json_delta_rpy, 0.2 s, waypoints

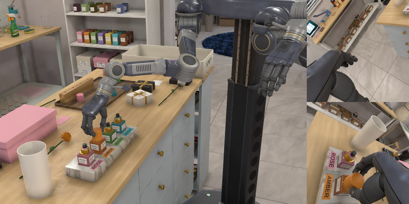R 690 -101 126, 3 1 -100, 100 8 3, 29, tips 14 25 124, 24 68 125, 5 69 125, -10 43 56, -22 42 51. L 356 401 350, 0 0 -100, -100 0 0, 96, tips 15 12 123, 21 -106 124, 4 -106 125, -13 -107 122, -28 -104 102. Base. Camera 1259 902 737, -59 -70 -40, -75 66 -3

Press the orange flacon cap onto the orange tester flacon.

{"right": {"position": {"x": -0.4, "y": 0.0, "z": -6.4}, "grip": 0.16, "thumb": {"thumb_x": 0.5, "thumb_y": 5.5, "thumb_z": -1.5}, "index": {"index_x": -0.5, "index_y": -2.4, "index_z": -1.0}, "middle": {"middle_x": 0.0, "middle_y": -2.4, "middle_z": -0.9}, "ring": {"ring_x": -0.3, "ring_y": -0.6, "ring_z": 0.0}, "little": {"little_x": 0.4, "little_y": 0.0, "little_z": -0.1}}, "left": {"position": {"x": -0.2, "y": 0.1, "z": -0.2}}, "base": {"forward": 0.1, "left": 0.0, "turn_left": 0.0}}
